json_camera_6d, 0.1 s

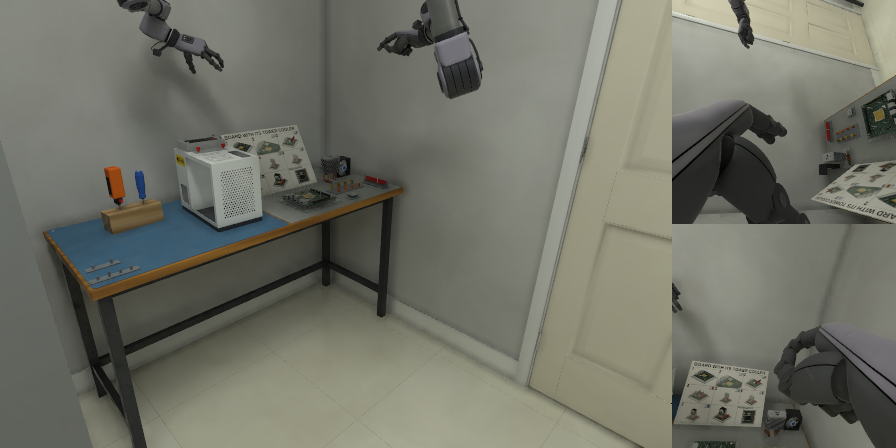R 177 -554 1393, -57 63 53, -30 -75 59, 0, tips 33 78 95, 26 110 121, 5 40 64, -11 38 58, -27 36 55. L -491 -590 1574, 26 47 84, -96 5 27, 96, tips 15 12 123, 26 -104 125, 5 -106 125, -11 -40 66, -27 -38 59. Base. Camera 1353, 1 -92 -38
{"right": {"position": [0.177, -0.554, 1.393], "rotation": [-0.768, -0.175, -0.616, -0.298, -0.754, 0.585], "gripper": 0.000, "thumb": [0.033, 0.078, 0.095], "index": [0.026, 0.110, 0.121], "middle": [0.005, 0.040, 0.064], "ring": [-0.011, 0.038, 0.058], "little": [-0.027, 0.036, 0.055]}, "left": {"position": [-0.491, -0.590, 1.574], "rotation": [-0.087, 0.879, -0.469, -0.961, 0.049, 0.271], "gripper": 0.096, "thumb": [0.015, 0.012, 0.123], "index": [0.026, -0.104, 0.125], "middle": [0.005, -0.106, 0.125], "ring": [-0.011, -0.040, 0.066], "little": [-0.027, -0.038, 0.059]}, "base": [0.000, 0.000, 0.000]}

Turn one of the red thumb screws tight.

{"right": {"position": [0.177, -0.553, 1.393], "rotation": [-0.769, -0.175, -0.615, -0.297, -0.754, 0.586], "gripper": 0.000, "thumb": [0.033, 0.078, 0.095], "index": [0.026, 0.110, 0.121], "middle": [0.005, 0.040, 0.064], "ring": [-0.011, 0.038, 0.058], "little": [-0.027, 0.035, 0.055]}, "left": {"position": [-0.492, -0.590, 1.574], "rotation": [-0.087, 0.879, -0.468, -0.961, 0.049, 0.271], "gripper": 0.096, "thumb": [0.015, 0.012, 0.124], "index": [0.026, -0.106, 0.125], "middle": [0.005, -0.106, 0.125], "ring": [-0.011, -0.040, 0.066], "little": [-0.027, -0.038, 0.059]}, "base": [-0.044, 0.028, -0.063]}
